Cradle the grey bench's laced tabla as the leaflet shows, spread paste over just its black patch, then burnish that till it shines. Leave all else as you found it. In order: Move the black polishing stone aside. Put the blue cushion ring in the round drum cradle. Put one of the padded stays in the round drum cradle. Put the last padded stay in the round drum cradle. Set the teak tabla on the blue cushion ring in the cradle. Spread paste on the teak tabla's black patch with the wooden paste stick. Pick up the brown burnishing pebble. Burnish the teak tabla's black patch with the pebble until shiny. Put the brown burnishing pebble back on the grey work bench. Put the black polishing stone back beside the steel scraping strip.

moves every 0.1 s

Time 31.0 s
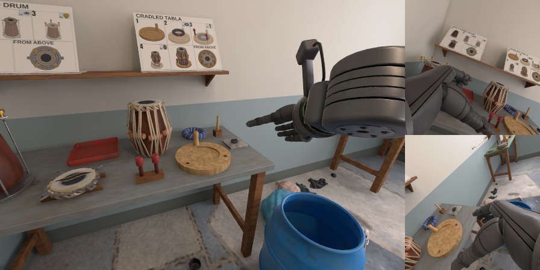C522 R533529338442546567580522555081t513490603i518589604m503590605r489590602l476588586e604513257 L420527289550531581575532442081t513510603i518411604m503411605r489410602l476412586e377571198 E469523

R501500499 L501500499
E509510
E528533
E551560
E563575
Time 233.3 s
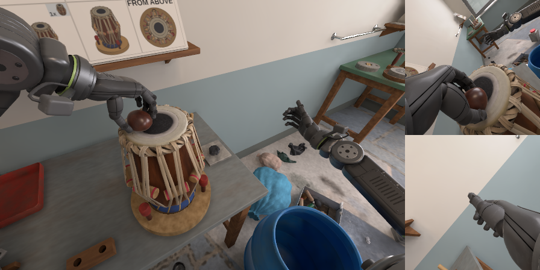C542 R566586368409500541541500591000t554580567i519568588m504570593r489566589l473557576e614594257 L466554320510599511430515430042t512489604i517435605m503433604r490437602l477439592e391556274 E486543

L514502512
L539502537i500518496r500503500
L547503544
L535502532
L516502514
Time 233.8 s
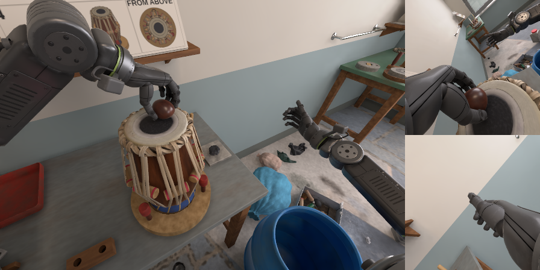C542 R566586369409500541541500591000t554580567i519568588m504570593r489566589l473557576e614594257 L478553333510599509430513430042t512489604i517435605m503433604r489437602l477439592e401554283 E486543

L489502488
L468502468
L454502455
L454502454
L481501481
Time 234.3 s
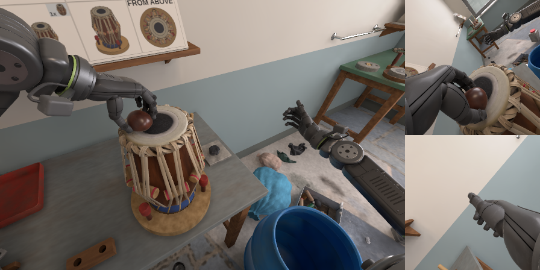C542 R566586368409500541541500591000t554580567i519568588m504570593r489566589l473557576e614594257 L466553320511599511430515430042t512489604i518435605m503433604r489437602l477439592e390556274 E486543

L514502513
L540502538
L547503545r501504499
L535502532
L515502513
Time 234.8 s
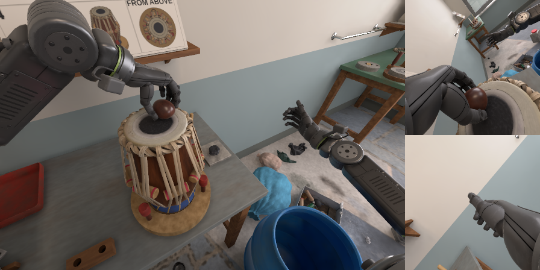C542 R566586368409500541541500591000t554580567i519568588m504570593r489566589l473557576e614594257 L479554333510599509430513430042t512489604i518435605m503433604r490437602l477439592e401554283 E486543

L488502487
L467502468
L454502454
L455502455
L482501481
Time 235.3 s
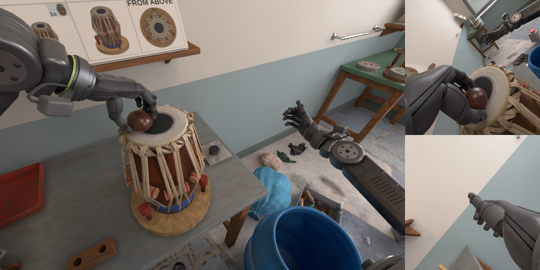C542 R566586368409500541541500591000t554580567i519568588m504570593r489566589l473557576e614594257 L466553320510599511430515430042t512489604i518435605m503433604r490437602l477439592e390556274 E486543

L515502514
L540502538
L547502545
L535502531
L515502512
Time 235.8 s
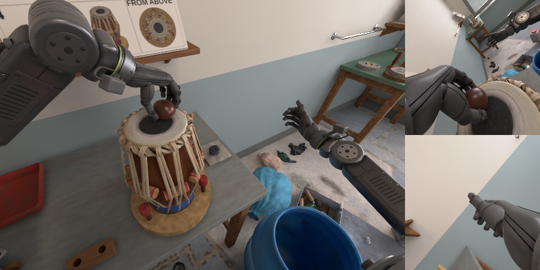C542 R566586368409500541541500591000t554580567i519568588m504570593r489566589l473557576e613594257 L479554332510599509430513430042t512489604i518435605m503433604r490437602l477439592e401554283 E486543

L488502487
L466502468
L453502455
L454502455
L482502481
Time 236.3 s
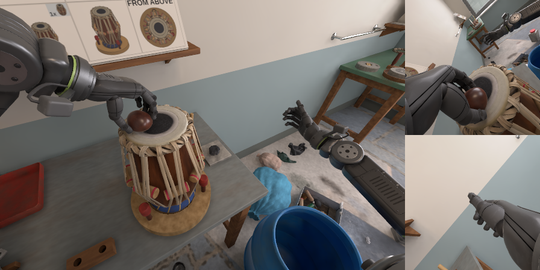C542 R566586368409500541541500591000t554580567i519568588m504570593r489566589l473557576e614594257 L467554321510599511430515430042t512489604i518435605m503433604r490437602l477439592e390556274 E486543

L515502513
L540502538
L547502545
L535502532
L516503512
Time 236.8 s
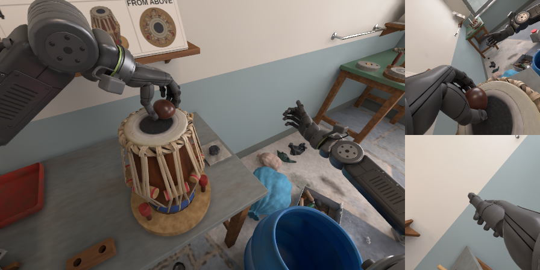C542 R566586368409500541541500591000t554580567i519568588m504570593r489566589l473557576e614594257 L479554332510599509430513430042t512489604i518435605m503433604r490437602l477439592e401553283 E486543

L489502487
L467502467
L454502454
L454502455
L482502482
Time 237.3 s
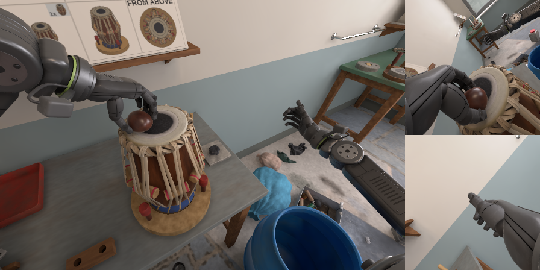C542 R566586368409500541541500591000t554580567i519568588m504570593r489566589l473557576e614594257 L466554319511599511430515430042t512489604i518435605m503433604r490437602l477439592e390556274 E486543

L514502514
L540502538
L547503544
L535503532
L515502513t501466490m501512498
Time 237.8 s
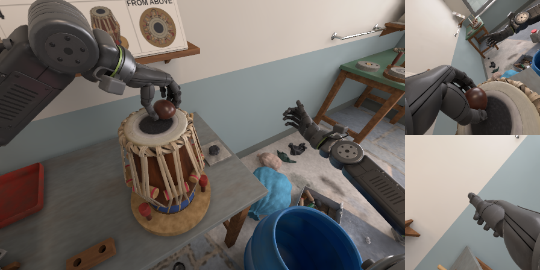C542 R566586369409500541541500591000t554580567i519568588m504570593r489566589l473557576e614594257 L479554332510599509430513430042t512489604i518435605m503433604r490437602l477439592e401554283 E486543

L488502488
L467502468
L454502454
L454502454
L481502481
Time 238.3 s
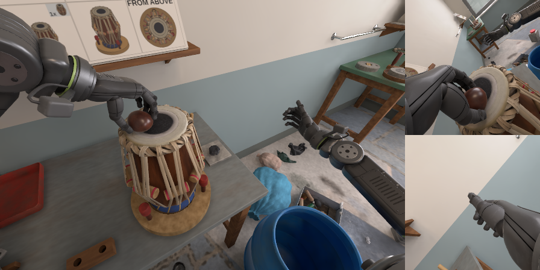C542 R566586368409500541541500591000t554580567i519568588m504570593r489566589l473557576e614594257 L466554319511599511430515430042t512488604i518435605m504433605r490437602l477439592e390556274 E486543

L514502513
L540502538
L547502545
L535502532
L516502513
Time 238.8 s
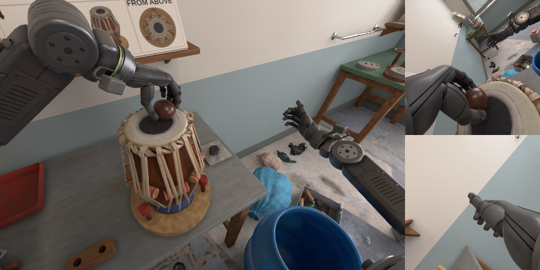C542 R566586368409500541541500591000t554580567i519568588m504570593r489566589l473557576e613594257 L479554332510599509430513430042t512489604i518435605m504433605r490437602l477439592e401553283 E486543

L490502489
L473502473
L473502473
L483502482
hold
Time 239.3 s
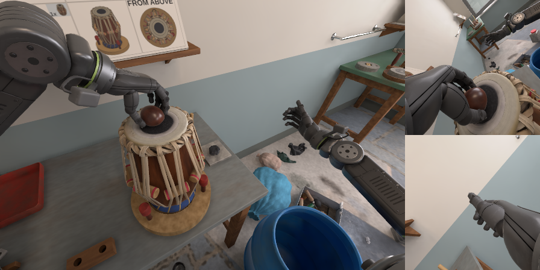C542 R566586368409500541541500591000t554580567i519568588m504570593r489566589l473557576e614594257 L473553325510599510430515430042t512488604i518435605m504433605r490436602l477439592e395555279 E486543

L498502498
Lt503467490
L495502496
L481502482
L470502471
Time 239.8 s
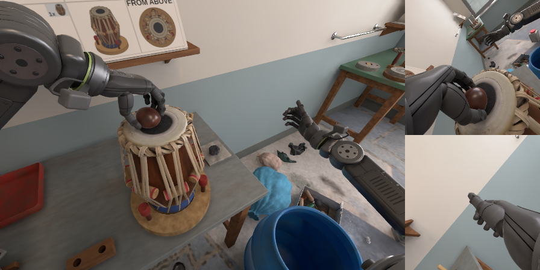C542 R566586368409500541541500591000t554580567i519568588m504570593r489566589l473557576e613594257 L469553322510599510430514430042t512488604i518435605m504433605r490437602l477439592e393555277 E486543

L482502482499500501500
L506502505
L531502530
L543502541
L538502536
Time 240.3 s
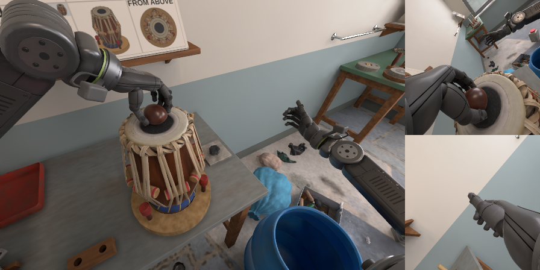C542 R566586369409500541541500591000t554580567i519568588m504570593r489566589l473557576e614594257 L476554329509599508430513430042t513489604i518435605m504433605r490437602l477439592e397554280 E486543

L524502521
L497501495
L472501472
L455502456
L453502454
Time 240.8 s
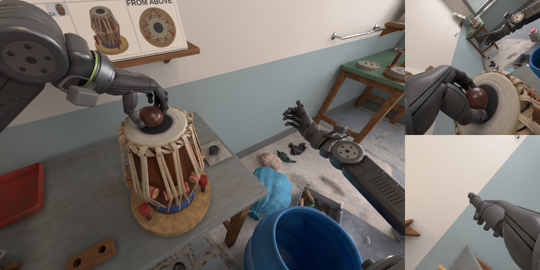C542 R566586368409500541541500591000t554580567i519568588m504570593r489566589l473557576e614594257 L470553323510599510430514430042t513488604i518435605m504433605r490437602l477439592e395554278 E486543

L477502476
L506502504
L531502530
L542502541
L539502536
